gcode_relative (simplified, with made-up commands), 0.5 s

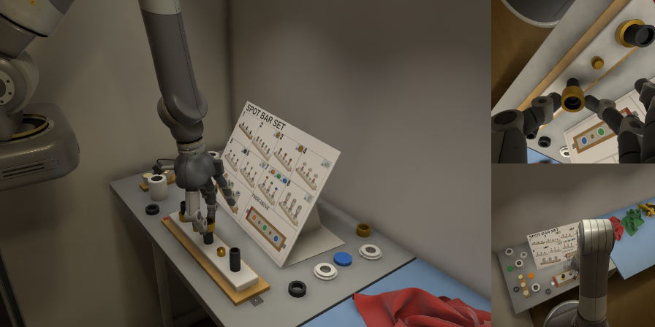R 404 -134 97, 9 -10 -99, 71 70 0, 29, tips 0 -28 176, 30 95 176, 0 25 178, -30 95 176. Camera 76 -922 664, 43 78 -45, 87 -49 -2

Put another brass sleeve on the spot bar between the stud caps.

G91 G1 X0.0 Y0.4 Z-13.1 A0.0 B0.0 C0.0 S14.6
